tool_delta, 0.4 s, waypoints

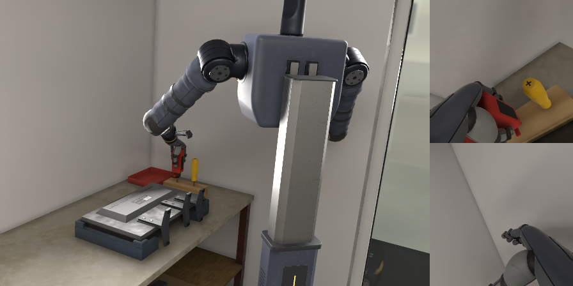R 153 148 1841, -91 40 8, -5 -30 95, 96, tips 15 -12 123, 21 106 124, 4 106 125, -13 107 122, -28 104 102. L -118 636 1918, 0 100 1, -40 1 -92, 36, tips 16 -22 124, 21 -73 126, 4 -74 126, -13 -70 121, -28 -69 109. Base. Camera 794, 2 27 96, 100 -7 0

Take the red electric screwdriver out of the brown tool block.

R500500500500500500478i494500500m502440462r502434467l506445496 L500501500500500500485t502472492i499518496m500510497r500505499l500500500 B500500500
